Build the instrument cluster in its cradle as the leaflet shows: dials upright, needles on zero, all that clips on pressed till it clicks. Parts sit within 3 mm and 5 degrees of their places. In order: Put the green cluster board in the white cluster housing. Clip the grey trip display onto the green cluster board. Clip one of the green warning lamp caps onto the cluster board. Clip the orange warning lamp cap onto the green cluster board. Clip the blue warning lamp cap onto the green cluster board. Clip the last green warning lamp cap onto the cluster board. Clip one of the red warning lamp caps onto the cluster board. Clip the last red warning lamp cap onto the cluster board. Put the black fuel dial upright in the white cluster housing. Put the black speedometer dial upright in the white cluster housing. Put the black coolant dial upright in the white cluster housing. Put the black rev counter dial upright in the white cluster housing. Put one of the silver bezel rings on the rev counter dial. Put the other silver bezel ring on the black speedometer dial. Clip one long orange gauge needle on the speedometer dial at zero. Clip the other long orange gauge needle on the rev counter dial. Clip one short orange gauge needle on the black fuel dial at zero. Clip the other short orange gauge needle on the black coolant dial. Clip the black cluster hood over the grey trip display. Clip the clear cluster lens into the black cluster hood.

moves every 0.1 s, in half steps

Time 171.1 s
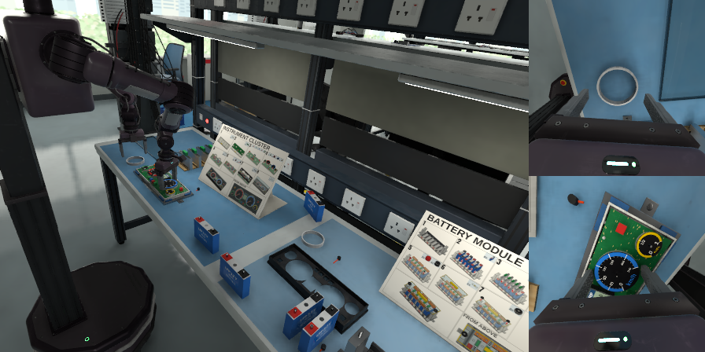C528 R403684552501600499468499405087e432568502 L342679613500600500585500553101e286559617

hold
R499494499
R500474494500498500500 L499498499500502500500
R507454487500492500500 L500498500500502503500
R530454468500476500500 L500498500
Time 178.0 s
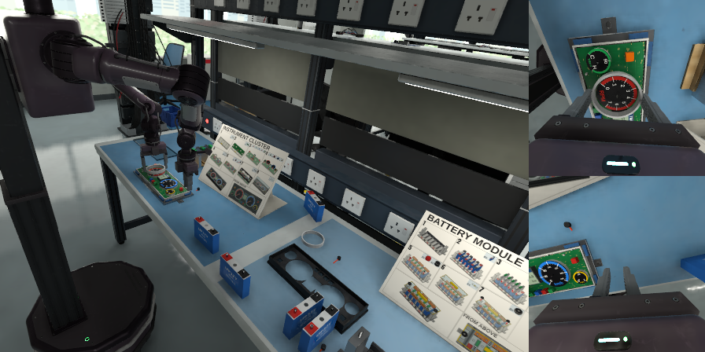C528 R433666520500600499556500417023e450548465 L381680578505599491586500552088e318573611

L500504497
L501502496
L501502493
L500502494506500503500
L500504497511500506500
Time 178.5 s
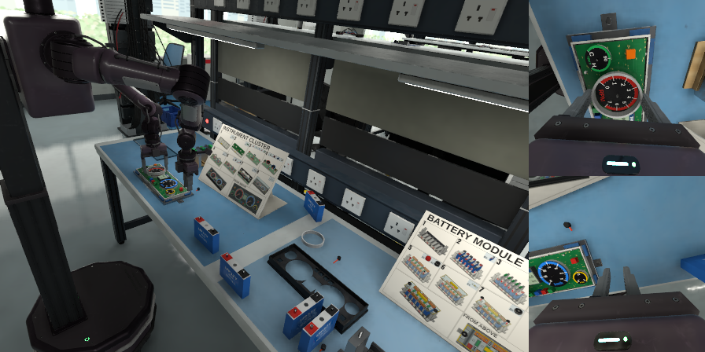C528 R433666520499600500556500417023e450548465 L381681577504600493586500552088e319574610

L499504499513500507500
L499504499511500506500
L499502499507500504500
hold
hold
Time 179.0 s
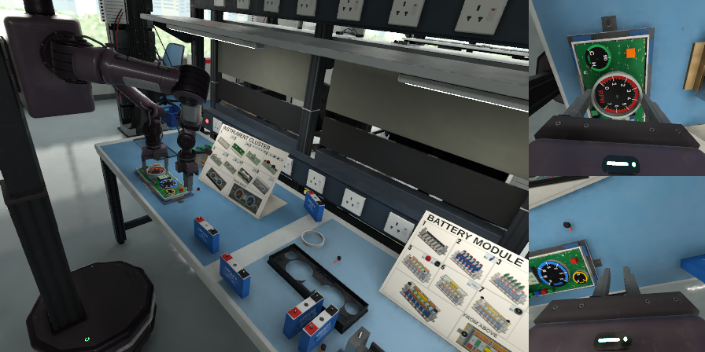C528 R433666520499600500556500417023e450548465 L381682577500600500586500552088e324575608

hold
hold
L496498501
hold
hold
L497500500
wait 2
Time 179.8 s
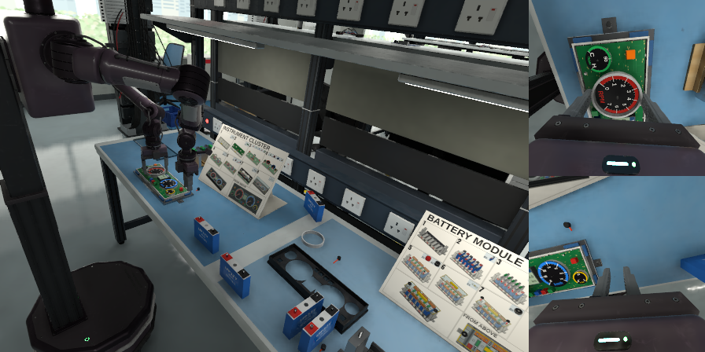C528 R433666520499600500556500417023e450548465 L381682577500600500586500552088e324575608

L499506501
L499512501
R497498500 L497508500
L497502500
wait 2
L497502500500500500510
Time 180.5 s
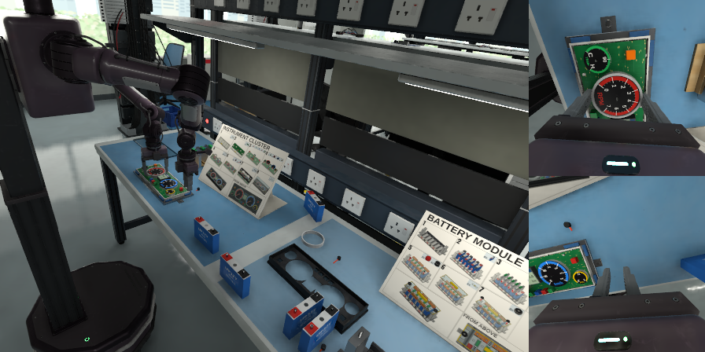C528 R433666520499600500556500417023e450548465 L381683577500600500586500552088e324576608

L497502500500500500508
hold
hold
hold
hold
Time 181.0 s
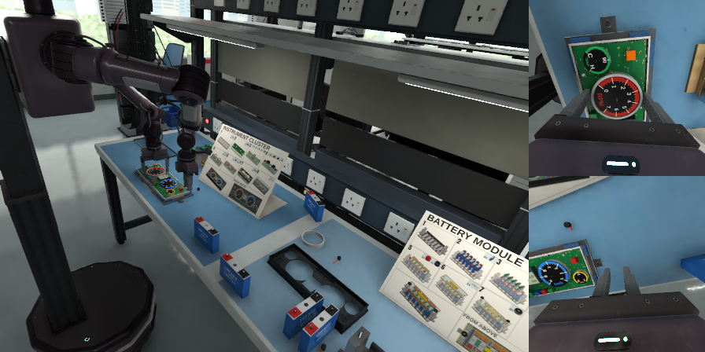C528 R433666520499600500556500417023e450548465 L381684578500600500586500552096e324576607

L497484497
L499456496
L512448477500500500504e516480504
L527460445e543494486
L537476421501500501505e557510469
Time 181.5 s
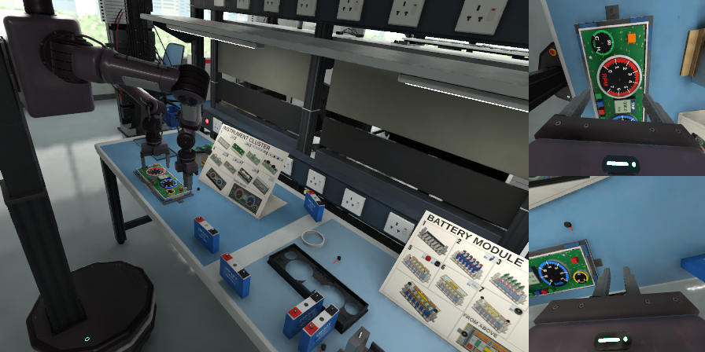C528 R433666520500600499556500417023e450548465 L385674569500600499586500552100e327573608

L542490417e564516457
L537496424
L527498439
L517498461
hold
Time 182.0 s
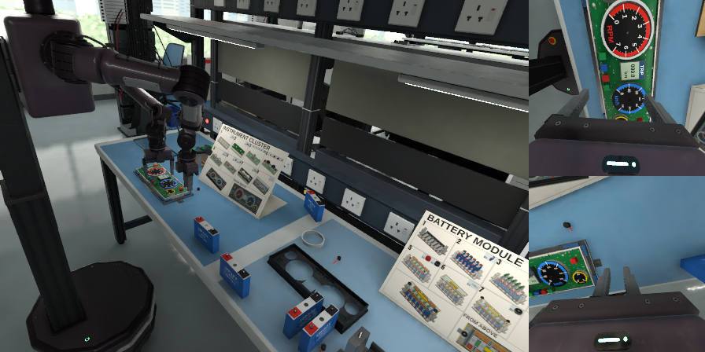C528 R433666520499600500556500417023e450548465 L393673553499600500586500552101e341577597

hold
L499500501
hold
hold
hold
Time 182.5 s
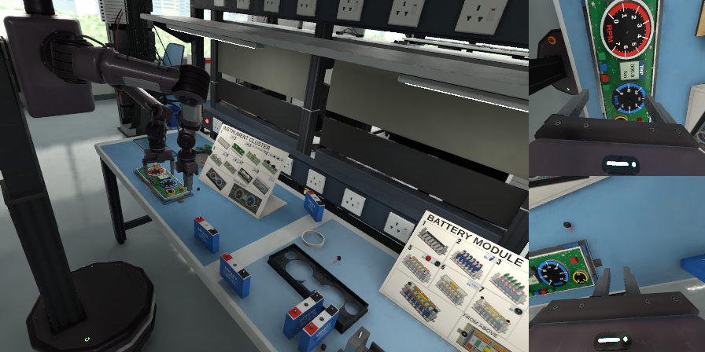C528 R433666520499600500556500417023e450548465 L394674553500600500586500552101e341577597

B502496500
B504489500
B506483500
B508479500
B511474500
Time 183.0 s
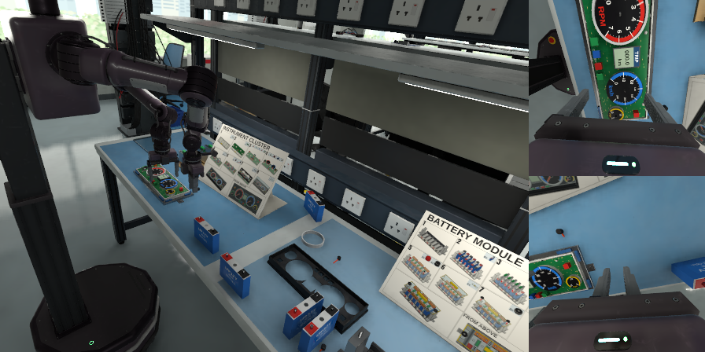C528 R440666516500600499556500417023e456548462 L401674550500600500586500552101e347577594

B513468500
B514464500
B515460500
B517456500
B519452500
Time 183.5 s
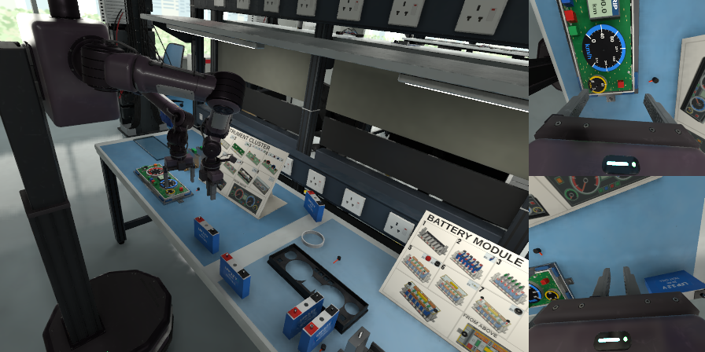C528 R461666505500600499556500417023e476548452 L422674539500600500586500552101e367577584

B520449500
B521446500
B522443500
B523441500
B524440500
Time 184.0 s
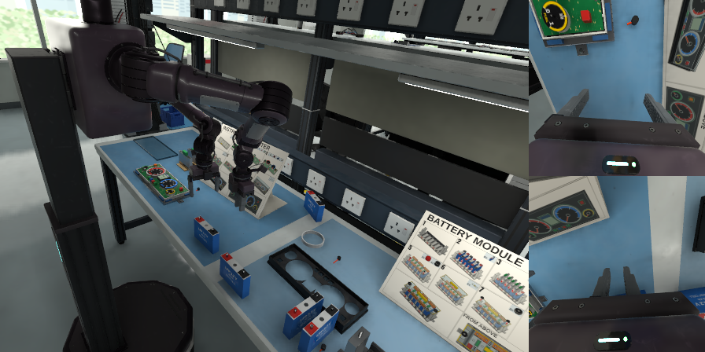C528 R491666490499600500556500417023e505548437 L452674523500600500586500552101e396577568

B524439500
B524438500
B524438500
B524438500
B524439500
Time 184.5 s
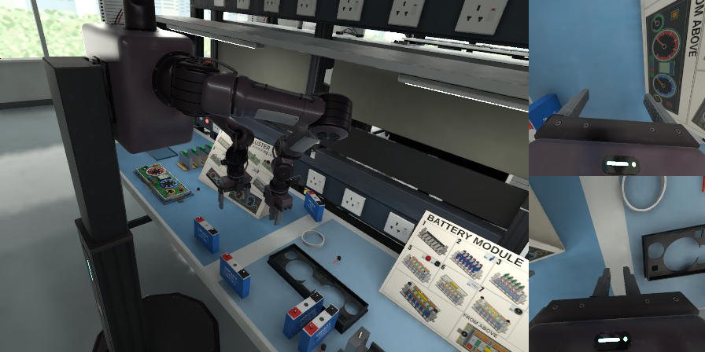C528 R524666472499600500556500417023e538548420 L485674506500600500586500552101e429577552

B523440500
B522442499
B522444499
B521447500
B520450501
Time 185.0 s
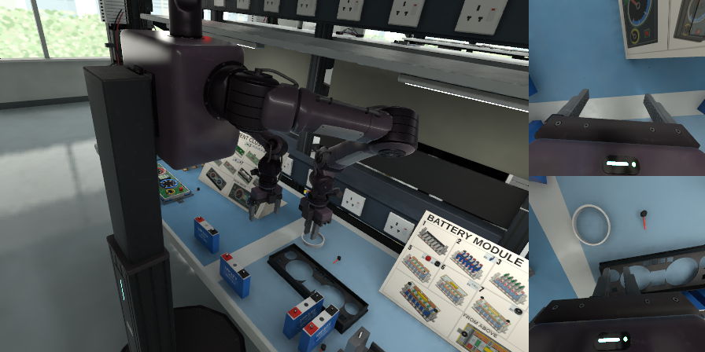C528 R554666457499600500556500417023e568548404 L515674491499600500586500552101e459577536

B518453500
B517456500
B515461500
B514466500
B512470500
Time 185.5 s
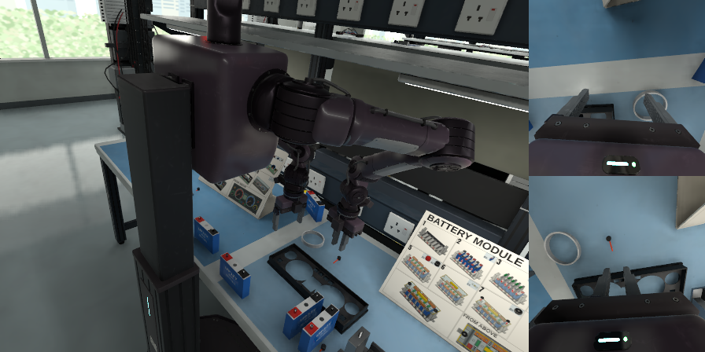C528 R575666446499600500556500417023e590548393 L536674480499600500586500552101e481577525

B510475500
B507480500
B505486500
B503491500
hold
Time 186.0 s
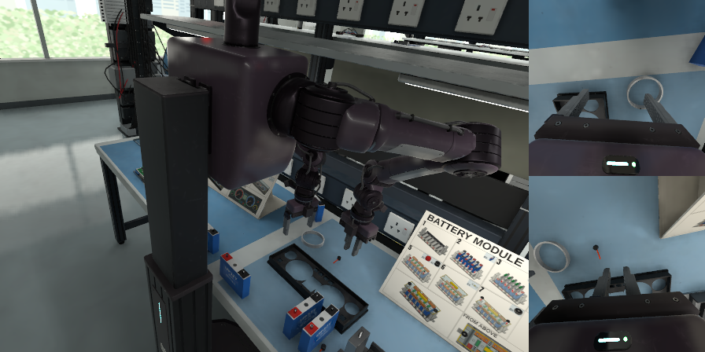C528 R583666442499600500556500417023e600548388 L544674475500600500586500552101e490577520

hold
hold
hold
hold
hold
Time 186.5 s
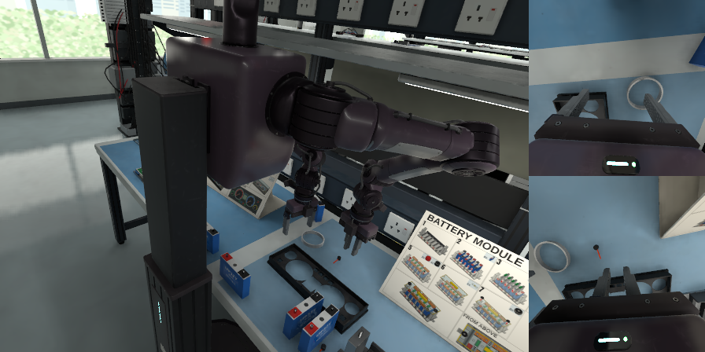C528 R583666442499600500556500417023e600548388 L543674476500600500586500552101e491577519

hold
hold
hold
R521478490 L520506509
R547456482 L544512513
R562442475 L558514516
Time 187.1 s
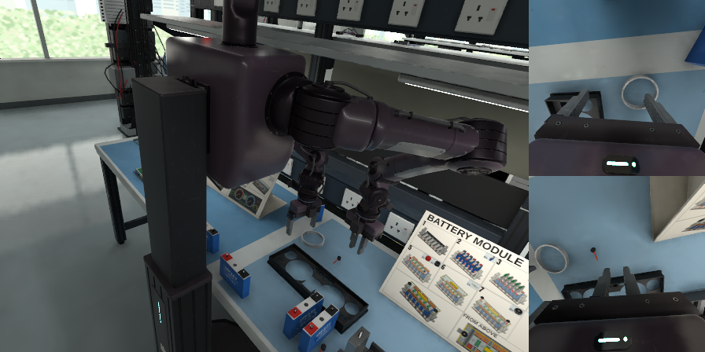C528 R588661440500600500556500417023e600545383 L548675477499600500586500552101e494577517

R565440472 L561516516
R555448476e496486453 L549514516
R540460483501500499500 L534510512500500497500
R518478490 L517504509
L503500503
